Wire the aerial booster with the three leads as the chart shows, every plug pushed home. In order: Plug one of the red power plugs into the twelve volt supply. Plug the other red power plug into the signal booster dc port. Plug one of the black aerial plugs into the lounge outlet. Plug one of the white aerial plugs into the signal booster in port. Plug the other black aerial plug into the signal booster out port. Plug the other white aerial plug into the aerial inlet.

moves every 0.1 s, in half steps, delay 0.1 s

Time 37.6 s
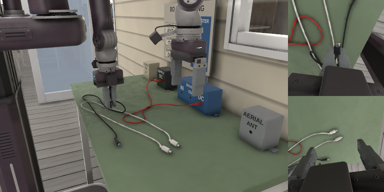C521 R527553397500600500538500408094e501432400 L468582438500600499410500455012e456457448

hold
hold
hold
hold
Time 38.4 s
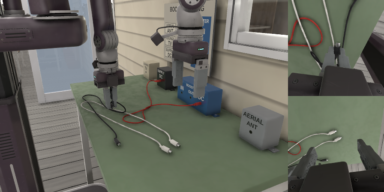C521 R528554396500600500538500408094e501432400 L469582437500600499411500455012e456457448

L518500588500470500500
Re502500498 L522500606500464500500e534498574
Re504500498 L524500616500460500500e528500592
Re504500498 L524502620500458500500e526502598
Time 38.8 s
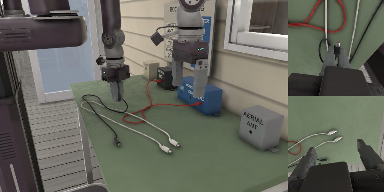C521 R528553396500600500538500408094e501432400 L473582456500600499424500435012e462456460

L522502624500458500500e532502596
Re502502500 L522500626500458500500e534500600
L522500624500458498500e536500600
L522502624502458498500e536502600
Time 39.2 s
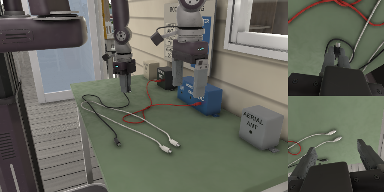C521 R528553396500600500538500408094e501431399 L479582481500600499447499415012e466456481

L522504624500458500500
L522504622500458500500
L522502624502456500500
L522500626502456500500
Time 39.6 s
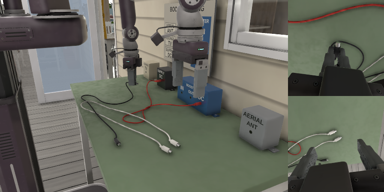C521 R528554396500600500538500408094e502431399 L485583507500600499475499403012e470457503

L524500624502458500500
L526500624504458498500
L526500624504458500500
L526498622502458500500
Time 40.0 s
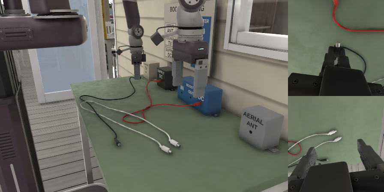C521 R528553396500600500538500408094e502431399 L490584532500600499506499400012e469459522

L524498610502462500500
L522498596502466500500
L516498578502474500500
L512498558502480500500
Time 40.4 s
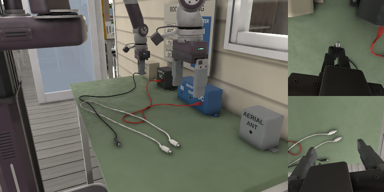C521 R528553396500600500538500408094e502431399 L495584554500600499532499405012e467464535

L506498532
L502498512502496498500
hold
hold
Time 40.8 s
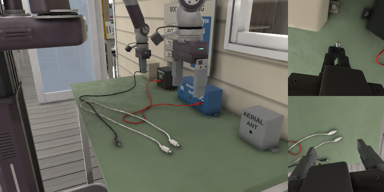C521 R528553396500600500538500408094e502431399 L496584560500600500538500408012e466467539

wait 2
L500500500
hold
L500498498
hold
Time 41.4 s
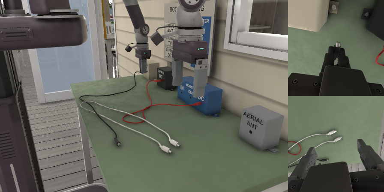C521 R528553396500600500538500408094e502431399 L496584560500600500538500408012e466467539

hold
hold
L492500516
L488500530
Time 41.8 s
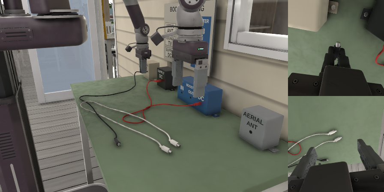C521 R528553396500600500538500408094e502431399 L496584560500600500538500408012e466467539

L484504542
L482508548
L482514552
L482518550
